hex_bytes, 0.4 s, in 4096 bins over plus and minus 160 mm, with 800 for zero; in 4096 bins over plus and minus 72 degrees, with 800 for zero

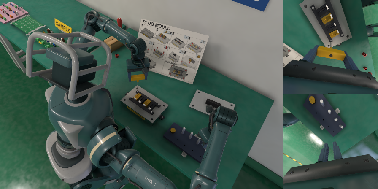R 285 763 341, 0 100 -1, 93 1 36, 16. L -5 789 724, 0 100 -1, -98 -1 -18, 76. Base. Camera 944, 2 79 61, 100 -2 0

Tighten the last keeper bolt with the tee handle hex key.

800800800800800800DAE80C7DD7F48017EDD2266C800800800
